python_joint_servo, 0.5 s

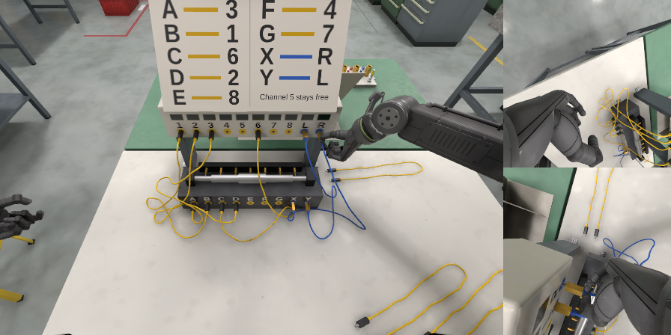R joints 72 56 -85 95 92 -53 147, 564 -185 210, 40 83 -39, -11 -38 -92, 0, tips 12 31 91, 16 45 92, 6 37 53, -9 36 47, -18 35 43. L joints 105 107 -120 97 -51 68 -95, 355 442 239, 36 -92 -16, 0 -18 98, 23, tips 14 -15 91, 14 -64 92, 6 -37 62, -8 -34 55, -18 -33 50. Torso joints 864. Base. Head 0 53. Camera 123 1 677, 61 0 -79, 0 -100 0
right.servo_j([1.254, 0.985, -1.477, 1.663, 1.612, -0.932, 2.568])
right.gripper.move(0.000)
right.move_thumb(0.012, 0.031, 0.091)
right.move_index(0.016, 0.045, 0.092)
right.move_middle(0.006, 0.037, 0.053)
right.move_ring(-0.009, 0.036, 0.047)
right.move_little(-0.018, 0.035, 0.043)
left.servo_j([1.824, 1.873, -2.092, 1.688, -0.884, 1.188, -1.657])
left.gripper.move(0.023)
left.move_thumb(0.014, -0.015, 0.091)
left.move_index(0.014, -0.064, 0.092)
left.move_middle(0.006, -0.037, 0.062)
left.move_ring(-0.008, -0.034, 0.055)
left.move_little(-0.018, -0.033, 0.050)
torso.move(0.864)
base.move(0.000, 0.000, 0.000)
head.move(-0.002, 0.919)

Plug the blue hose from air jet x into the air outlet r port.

right.servo_j([1.259, 0.954, -1.471, 1.609, 1.626, -0.941, 2.543])
right.move_thumb(0.016, 0.044, 0.083)
right.move_index(0.019, 0.031, 0.083)
left.servo_j([1.825, 1.867, -2.095, 1.684, -0.882, 1.186, -1.657])
left.gripper.move(0.024)
left.move_thumb(0.013, -0.014, 0.091)
left.move_index(0.014, -0.064, 0.091)
left.move_ring(-0.009, -0.034, 0.054)
